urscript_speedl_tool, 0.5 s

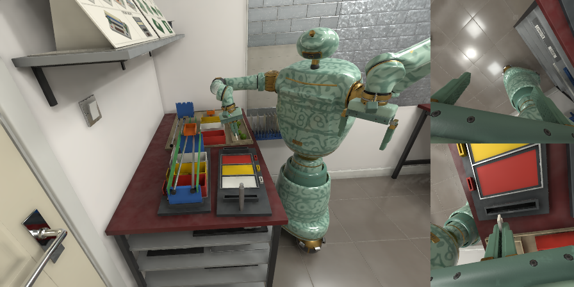R 75 480 924, 23 97 -11, -97 23 0, 3. L 448 342 572, -1 100 -1, -62 0 78, 110. Base. Camera 592, -3 50 87, 100 6 0

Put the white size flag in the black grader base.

speedl(in_tool([0.272, -0.065, 0.051, 0.15, 0.08, 0.02]), a=5) # right
rq_move(255) # right
speedl(in_tool([0.000, 0.000, 0.000, 0.00, 0.00, 0.00]), a=5) # left
rq_move(0) # left
set_base([0.000, 0.000, 0.000])
